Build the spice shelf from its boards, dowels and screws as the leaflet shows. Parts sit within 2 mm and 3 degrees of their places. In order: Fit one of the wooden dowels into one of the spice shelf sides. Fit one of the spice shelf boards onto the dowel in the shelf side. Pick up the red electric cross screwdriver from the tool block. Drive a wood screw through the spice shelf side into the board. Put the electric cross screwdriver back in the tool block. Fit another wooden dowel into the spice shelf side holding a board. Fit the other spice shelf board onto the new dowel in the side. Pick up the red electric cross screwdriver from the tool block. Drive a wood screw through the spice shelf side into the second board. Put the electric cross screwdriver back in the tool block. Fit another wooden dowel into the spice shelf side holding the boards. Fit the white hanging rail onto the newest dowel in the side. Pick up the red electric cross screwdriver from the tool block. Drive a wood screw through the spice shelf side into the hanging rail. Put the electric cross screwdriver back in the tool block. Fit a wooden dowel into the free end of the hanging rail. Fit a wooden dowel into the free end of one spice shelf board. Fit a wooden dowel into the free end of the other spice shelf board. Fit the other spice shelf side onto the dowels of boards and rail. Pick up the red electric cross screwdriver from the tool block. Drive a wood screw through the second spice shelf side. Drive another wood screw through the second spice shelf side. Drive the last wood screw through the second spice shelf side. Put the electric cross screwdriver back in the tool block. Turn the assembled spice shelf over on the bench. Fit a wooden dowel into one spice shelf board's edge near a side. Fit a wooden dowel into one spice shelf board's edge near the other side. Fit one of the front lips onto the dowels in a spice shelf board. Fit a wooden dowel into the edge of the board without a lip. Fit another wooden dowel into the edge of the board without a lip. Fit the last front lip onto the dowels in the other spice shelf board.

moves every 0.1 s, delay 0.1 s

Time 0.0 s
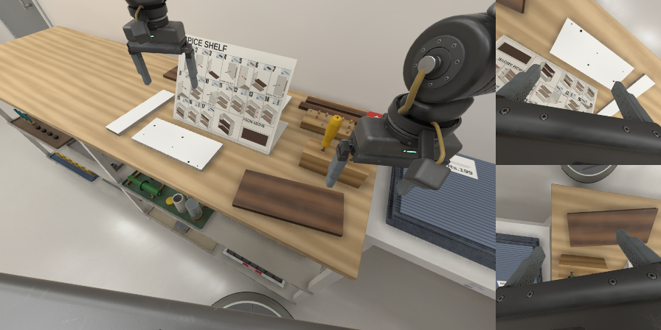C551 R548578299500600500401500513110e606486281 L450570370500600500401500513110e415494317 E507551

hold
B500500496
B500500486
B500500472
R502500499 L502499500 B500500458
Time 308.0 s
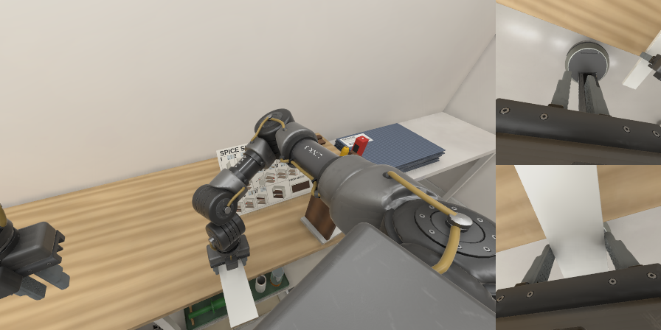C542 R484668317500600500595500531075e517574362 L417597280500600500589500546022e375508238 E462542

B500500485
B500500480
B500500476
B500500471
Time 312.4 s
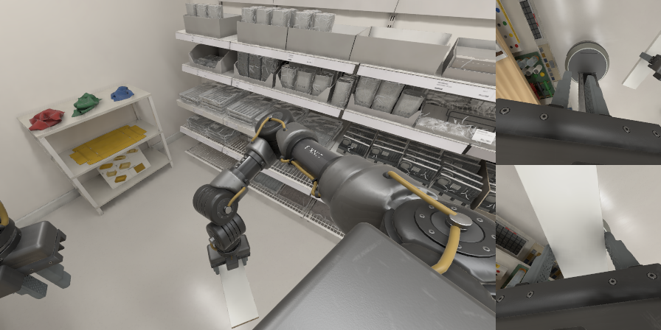C542 R484668317500600500595500531075e517575362 L417597280500600500589500546022e375508238 E462542

B500500460
B500500464
R499499499 B500500469
B500500473
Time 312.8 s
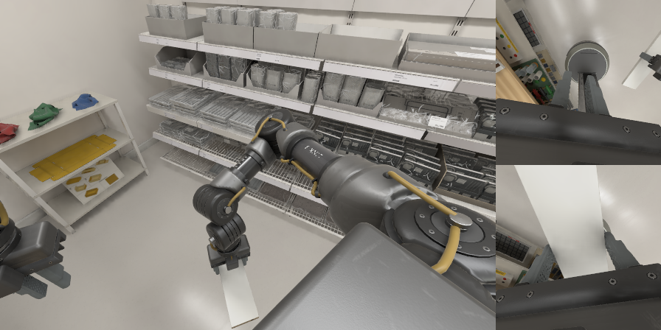C542 R484668317500600500595500531075e517575362 L417597280500600500589500546022e375508238 E462542

L499500498 B500500478
B500500482
B500500487
B500500492
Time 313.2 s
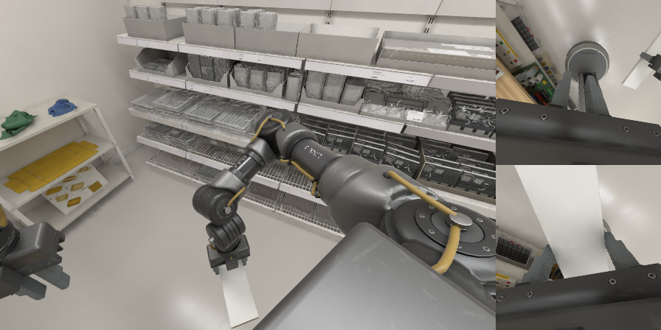C542 R484668317500600500595500531075e517575361 L417597280500600500589500546022e375508238 E462542

B501500497
B503500504
R499499500 B508501512
B514501521
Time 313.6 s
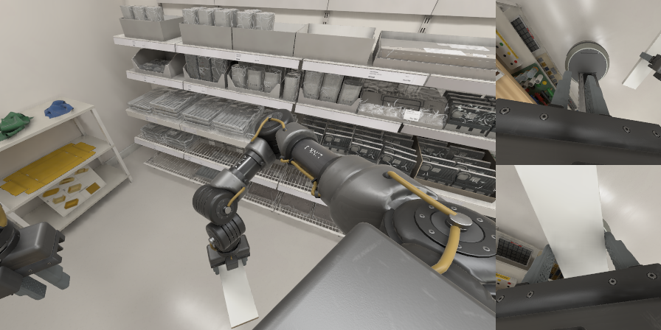C542 R484668317500600500595500531075e518575361 L417597280500600500589500546022e375508239 E462542

B520501528
R497500501 L497501501 B525501535
B530502542
B534502549
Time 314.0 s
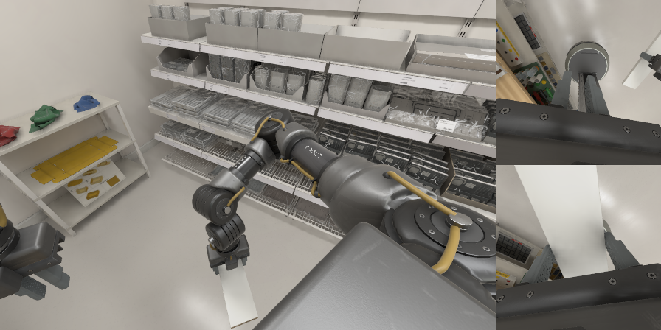C542 R484668317500600500595500531075e520575360 L417597280500600500589500546022e376508239 E462542

R499499499 B539502554
L498500499 B543503560
L498500499500499500500 B547503567
B550503570
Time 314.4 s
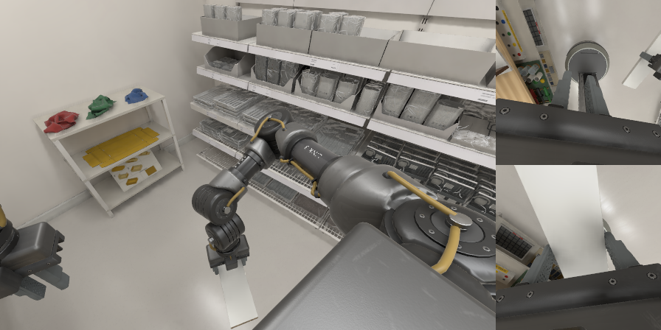C542 R483668317500600500595500531075e521575359 L416596280500600500589500546022e376508240 E462542

R498499500 B553504574
B555504580
B556505580
B556505581
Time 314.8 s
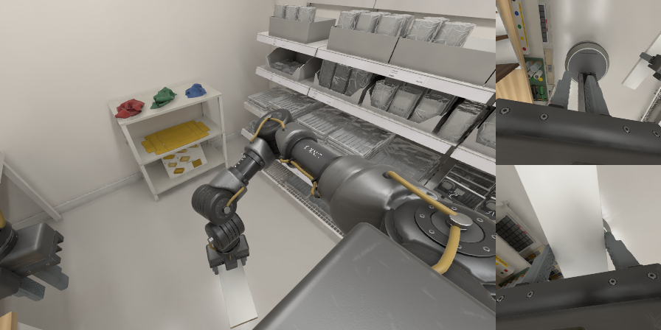C542 R483668317500600499595500531075e517574361 L417596279500600500588500547022e375508237 E462542

B557505580
B557505579
B556505579
B554504577
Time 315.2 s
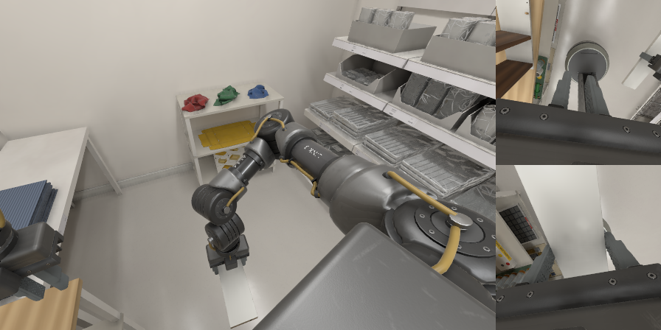C542 R484668317500600499595500531075e523574358 L417597279500600500588500547022e377508239 E462542

L500500498 B553504574
B550504571
B546504567
B542503560
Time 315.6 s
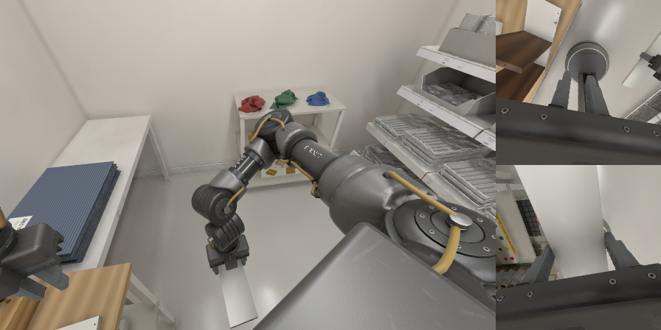C542 R484668317500600499595500531075e523574358 L417597279500600500588500547022e377508239 E462542

B538503552
B535502547
B530502540
B524502531
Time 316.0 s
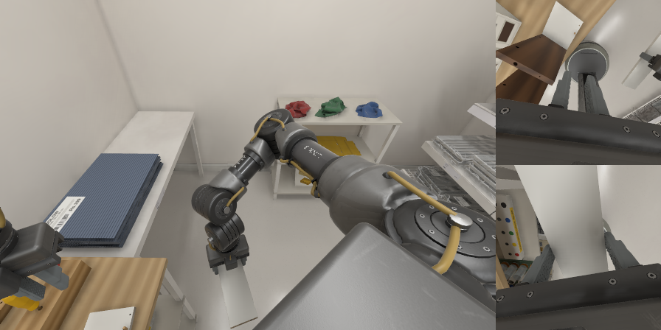C542 R484668317500600500595500531075e520574360 L417597279500600500588500547022e377508239 E462542

R502499499 B519501524
L502499499 B514501515
L503499500500501501500 B508501510
hold
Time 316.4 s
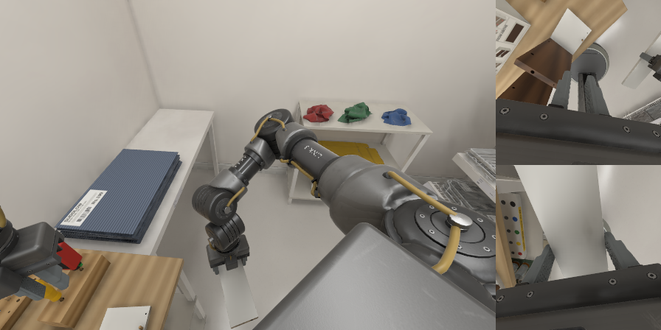C542 R484668317500600500595500531075e519575361 L417597280500600500588500547022e376508238 E462542

L503499499
hold
hold
hold
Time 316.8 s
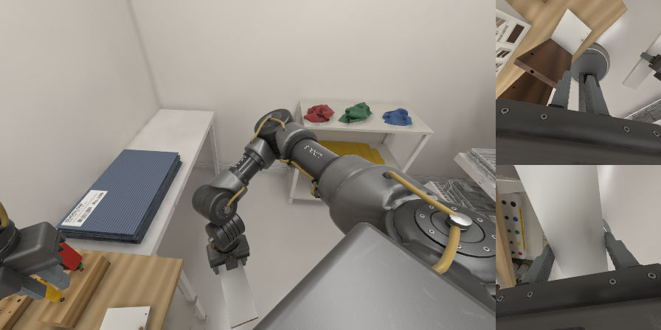C542 R484668317500600500595500531075e517575362 L417597280499600500589501546022e375508239 E462542

hold
hold
hold
hold
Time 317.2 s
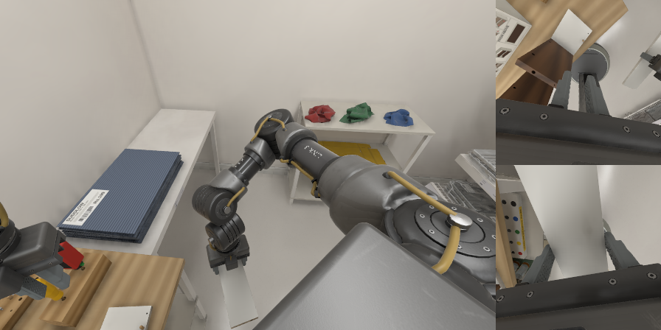C542 R484668317500600500595500531075e517575361 L417597280500600500589500546022e376508239 E462542

E510500
E533500
E565500
E597500
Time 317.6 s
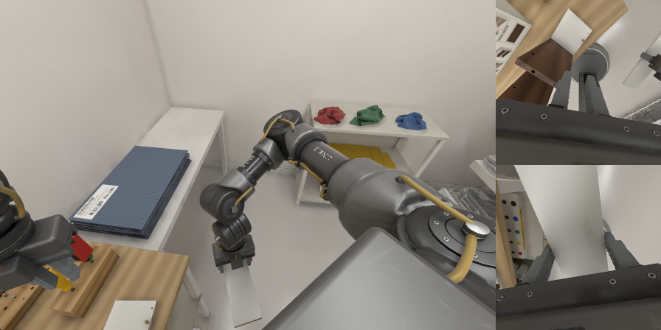C542 R494668318500600500598500520075e532575358 L423597289500600500594500535022e378508253 E468542

E624500
E642500
E650500
E645500
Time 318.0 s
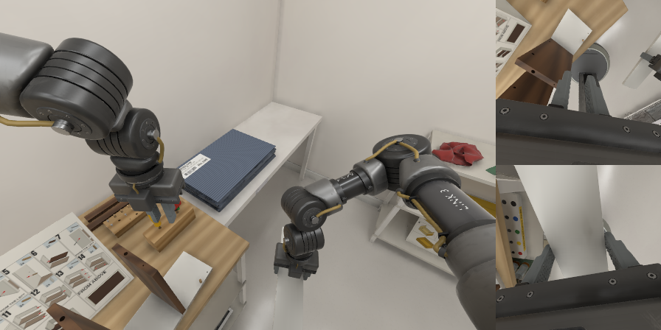C542 R536668309500600500596500471075e589575327 L460597317499600500599501487022e403508306 E496542

E630500
E604500
E570500
hold
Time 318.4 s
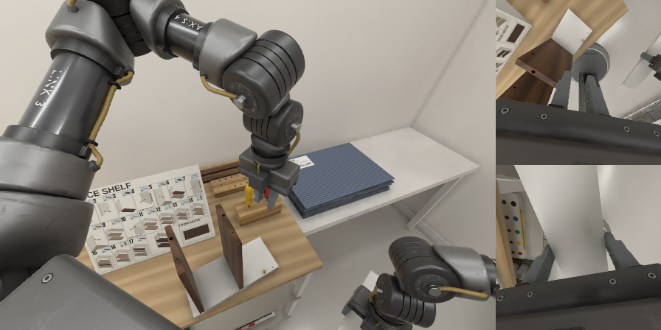C542 R574668275500600500565500424075e628575261 L514597323500600500576500435022e460508345 E529542

hold
hold
hold
hold
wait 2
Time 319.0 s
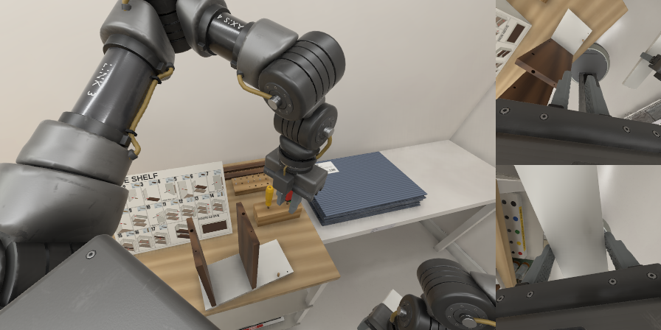C542 R576668271500600500560500420075e629575254 L519597322500600500573500431022e467508347 E532542

R496498503503504501500
R491497508507509503500
R484494515512516507500
R479492521516521510500
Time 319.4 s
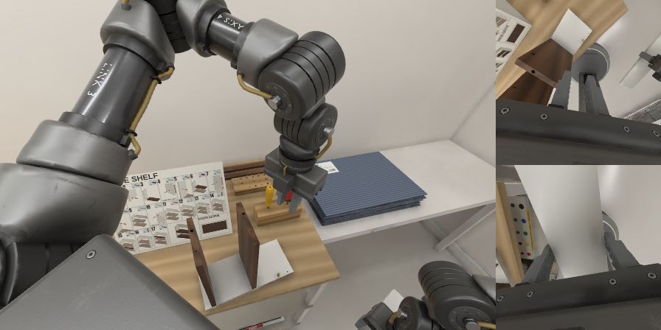C542 R574667273497600506553507416075e630575253 L519597322500600500573500431022e467508347 E532542

R476490524518525513500
R475490525519526515500
R474490525518525517500
R473489525518525519500
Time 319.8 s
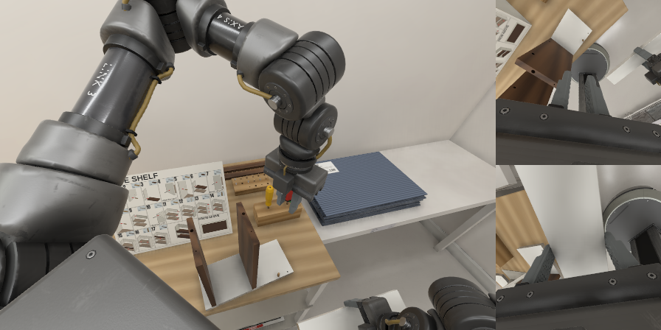C542 R564664283486593533518536408075e633582246 L519597322500600500573500431022e467508347 E532542

R474488525517524521500e504540458
R475487525517523523500e499548448
R475487525516521525500e491555443
R476487524516520526500e481558444
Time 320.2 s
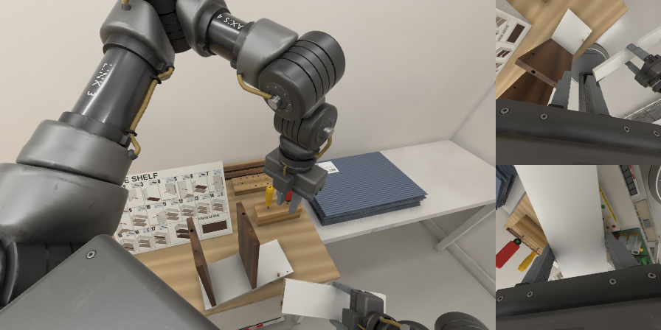C542 R552659294474574562470555422075e632603226 L519597322500600500573500431022e467508347 E532542

R477486524515519527500e472556451
R478485524515518528500e466552460
R476485524515516530500e463545471
R477486524514514531500e462539480
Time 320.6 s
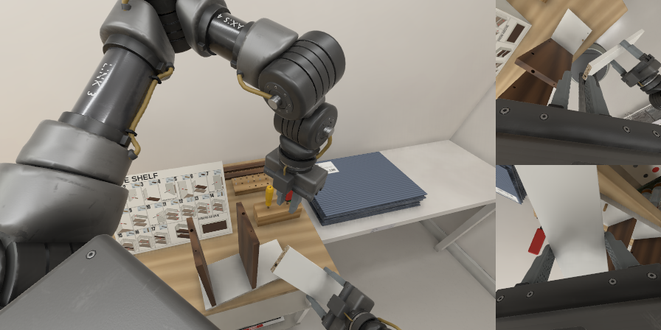C542 R543654304468549581432547444075e620623211 L519597322500600500573500431022e467508347 E532542

R477486523514511531500e463533488
R476485522513509532500e464529494
R476485521513507532500e464525500
R478486519512505530500
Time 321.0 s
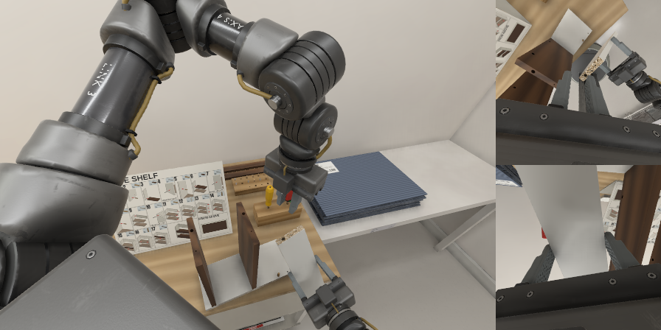C542 R533648313464518592410520461075e606634208 L519597322500600500573501431022e467508347 E532542

R482489515509503524500
R488492510506501516500
R494496505503500508500
R498498501502500503500
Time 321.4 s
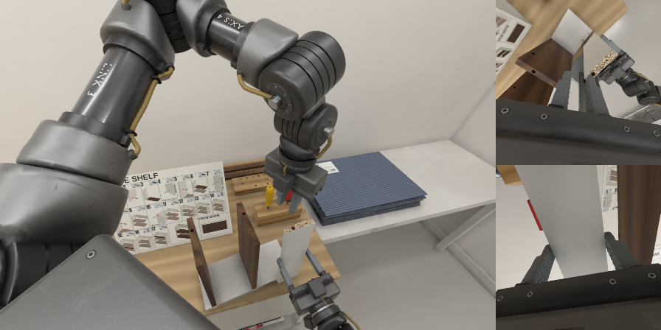C542 R528645318464501593407500464075e598639209 L519597322500600500573500431022e467508347 E532542

hold
hold
hold
R499500504
R498501508
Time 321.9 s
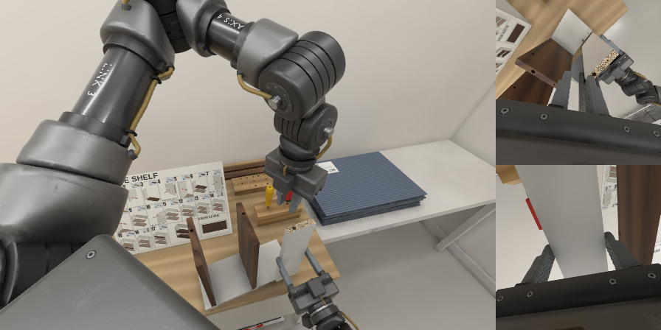C542 R528645318464500593407500464075e597639209 L519597322500600500573500431022e467508347 E532542

R498501510
R499501509500499501500
R499500506
R499499502500500500500
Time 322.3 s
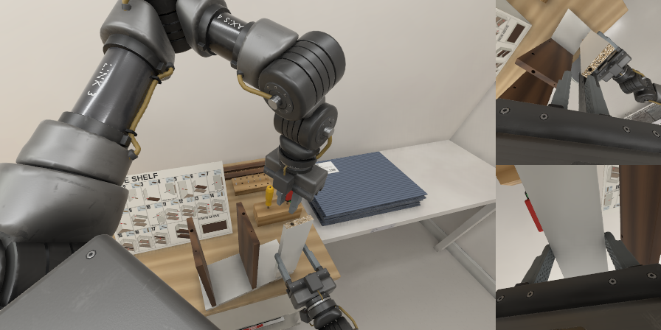C542 R527646321464500593407499464075e596639212 L519597322500600500573500431022e467508347 E532542

hold
hold
hold
R500500500
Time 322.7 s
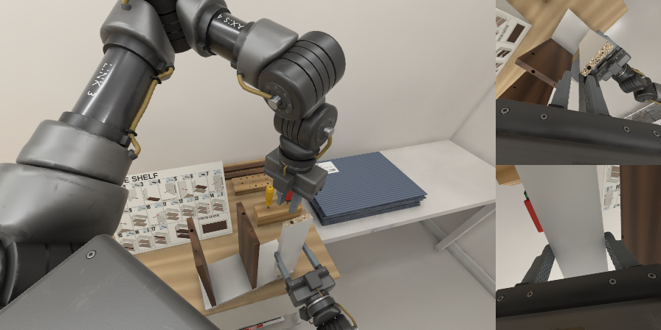C542 R527646322464500593407499464075e596639212 L519597322500600500573500431022e467508347 E532542

hold
R500501500
R500502500
R500504500
R500505500
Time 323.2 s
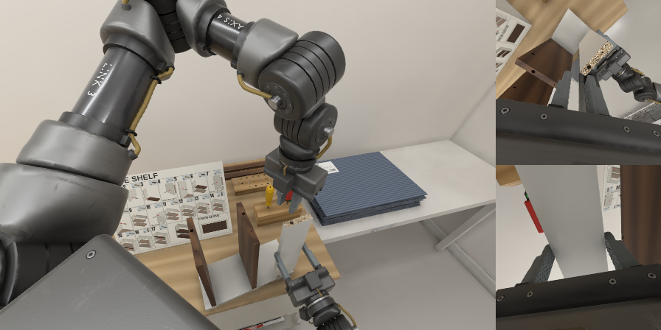C542 R527647322464500593407499464075e596640212 L519597322500600500573500431022e467508347 E532542

R500507499
R500507499
R500505500
R499504500
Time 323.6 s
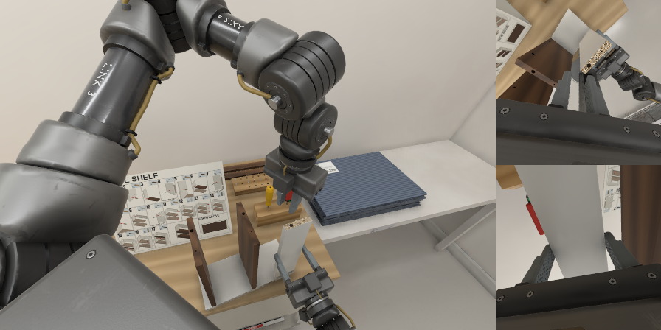C542 R527649322464499593407499464075e595640212 L519597322500600500573501431022e467508347 E532542

hold
hold
L503504499500501500478
L506509496
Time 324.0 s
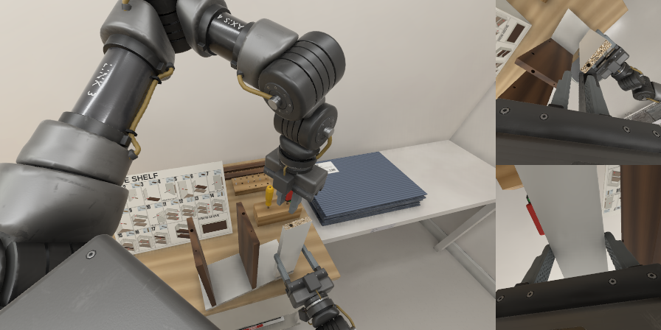C542 R527649322464500593407500464075e595640212 L519597322500600500573501431022e467508348 E532542

L509519495500502500500
L509526495499503500500
L507527497
L504522498500502499500
